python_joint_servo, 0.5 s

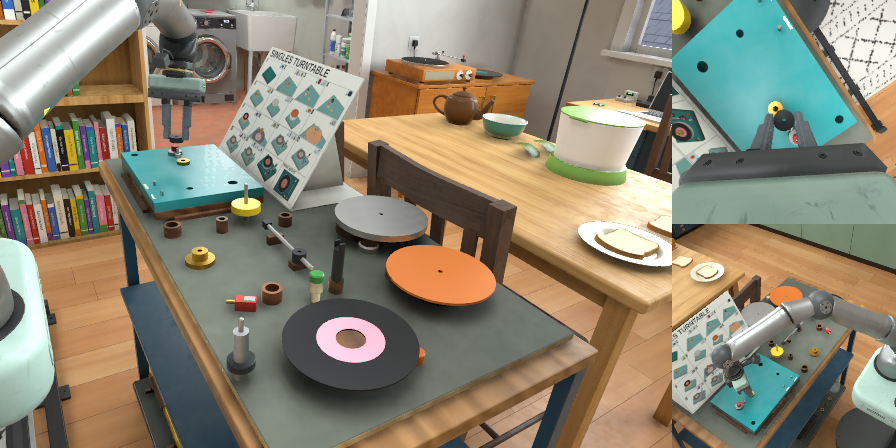R joints -33 56 37 60 -29 88 7, 443 462 915, -14 -22 -96, -85 53 0, 29. Torso joints 469. Base. Camera 155 -609 1249, 51 74 -44, 85 -53 8
arm.servo_j([-0.569, 0.981, 0.638, 1.039, -0.506, 1.537, 0.118])
arm.gripper.move(0.029)
torso.move(0.469)
base.move(0.000, 0.000, 0.000)

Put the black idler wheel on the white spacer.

arm.servo_j([-0.636, 1.067, 0.621, 0.894, -0.532, 1.575, 0.073])
arm.gripper.move(0.000)
